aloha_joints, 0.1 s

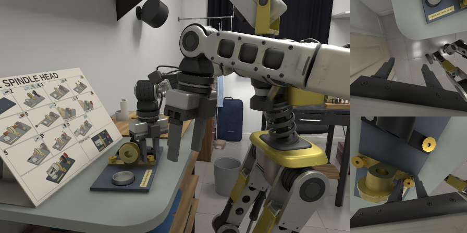R joints 70 4 -79 82 -112 96 139, 423 52 902, 0 0 -100, -90 -44 -1, 29. L joints 80 81 -67 128 -89 95 2, 353 320 1030, 15 0 -99, -68 -72 -10, 72. Torso joints 429. Base. Camera 427 793 1229, -11 -96 -26, -99 12 -2
[1.389, 1.412, -1.166, 2.226, -1.561, 1.663, 0.040, 0.66, 1.222, 0.063, -1.372, 1.435, -1.946, 1.684, 2.428, 0.27, 0.429, 0.000, 0.000, 0.000]

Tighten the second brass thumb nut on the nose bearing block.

[1.388, 1.416, -1.166, 2.226, -1.560, 1.661, 0.036, 0.66, 1.261, 0.071, -1.422, 1.438, -1.897, 1.645, 1.921, 0.36, 0.429, 0.000, 0.000, -0.001]
